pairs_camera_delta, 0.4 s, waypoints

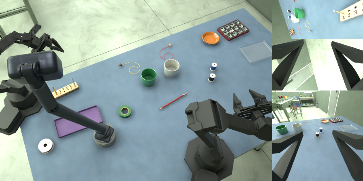R 440 16 1040, -18 -68 71, 98 -21 6, 66. L -369 -174 1193, 74 26 62, -66 46 59, 62. Camera 1921, -2 -54 -84

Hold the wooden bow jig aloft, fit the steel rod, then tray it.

R: position x=+0 y=+0 z=+0 rotation rx=-0.1 ry=+0.0 rz=+0.1 | L: position x=+17 y=+39 z=+4 rotation rx=+15.9 ry=-1.1 rz=+33.9 grip=+1
